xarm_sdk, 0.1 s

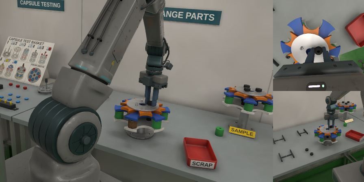R 566 60 150, 0 0 -100, -21 -98 0, 25. Base. Camera -242 -330 476, 83 47 -30, 52 -85 8
arm.set_servo_cartesian([566.5, 59.9, 150.1, -179.9, -0.1, -11.9])
arm.set_gripper_position(194)
base.move(0.0, 0.0, 0.0)

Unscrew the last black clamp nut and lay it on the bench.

arm.set_servo_cartesian([565.9, 60.6, 151.8, -179.6, -0.5, 18.6])
arm.set_gripper_position(0)
